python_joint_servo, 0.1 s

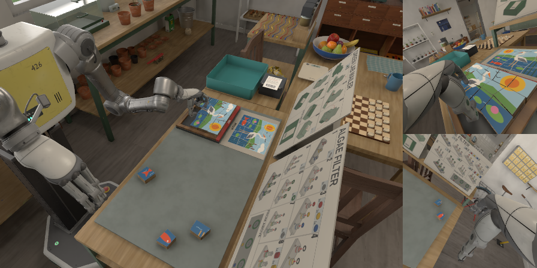R joints 73 66 -38 129 -108 102 -108, 486 -177 342, 0 0 -100, 100 0 0, 104, tips 9 -10 133, 25 112 135, 7 113 135, -11 113 131. L joints -7 19 2 128 -23 -91 70, 453 489 67, 31 11 -95, -34 -91 -22, 30, tips 14 -19 122, 16 -83 124, 7 -47 80, -11 -43 71. Torso joints 771. Base. Camera 874 -339 835, -32 63 -70, 89 46 1
right.servo_j([1.268, 1.148, -0.659, 2.253, -1.876, 1.772, -1.891])
right.gripper.move(0.104)
right.move_thumb(0.009, -0.010, 0.133)
right.move_index(0.025, 0.112, 0.135)
right.move_middle(0.007, 0.113, 0.135)
right.move_ring(-0.011, 0.113, 0.131)
left.servo_j([-0.123, 0.325, 0.028, 2.232, -0.406, -1.583, 1.218])
left.gripper.move(0.030)
left.move_thumb(0.014, -0.019, 0.122)
left.move_index(0.016, -0.083, 0.124)
left.move_middle(0.007, -0.047, 0.080)
left.move_ring(-0.011, -0.043, 0.071)
torso.move(0.771)
base.move(0.000, 0.000, 0.000)

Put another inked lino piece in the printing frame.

left.servo_j([-0.088, 0.317, -0.053, 2.251, -0.364, -1.573, 1.170])
